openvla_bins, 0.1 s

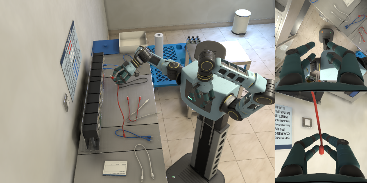R -128 -69 1477, -77 64 6, 43 59 -69, 1, tips 18 -9 131, 19 8 132, -19 14 130, -19 -12 130. L 290 41 1170, 6 74 67, -64 -48 60, 30, tips 19 23 131, 19 -23 131, -19 -23 132, -19 23 131. Base. Camera 2325, -6 -74 -67

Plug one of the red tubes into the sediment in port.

128 128 128 128 128 128 0 128 128 128 128 128 128 128 128 128 128 128 128 128 128 128 128 128 128 68 128 128 128 128 128 128 128 128 128 128 128 128 128 128 128
